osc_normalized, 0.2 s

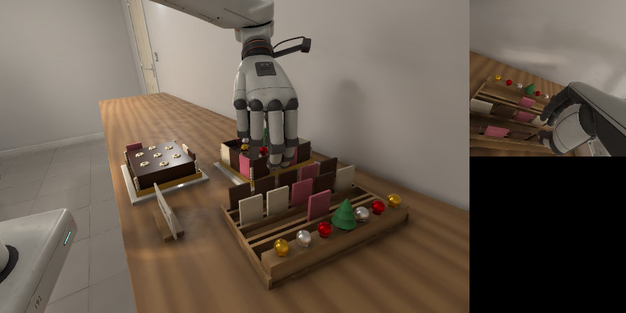R 645 -27 928, -1 -1 -100, -27 -96 1, 19, tips 21 46 176, 33 86 178, 9 86 178, -14 57 94, -30 56 85. Camera 438 -406 1121, 27 87 -41, 94 -33 -6

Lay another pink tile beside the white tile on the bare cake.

[0.123, -0.231, -0.015, 0.019, 0.007, 0.213, 0.72, 0.000, 0.000, 0.000, 0.000, 0.000, 0.000, 0.000, 0.000, 0.000, 0.000, 0.000, 0.000, 0.000, 0.000, 0.000]
